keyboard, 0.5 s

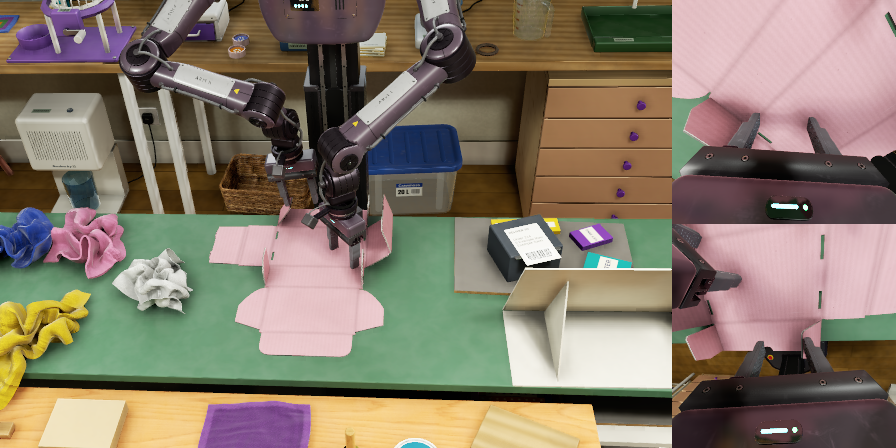R -137 1133 1422, 14 99 -1, -99 14 7, 55. L -40 1189 1291, 0 100 0, -58 0 81, 68. Base. Camera 1203, -3 65 76, 100 5 0

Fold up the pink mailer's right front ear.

R> d14 f36 s1 l1 L> a1
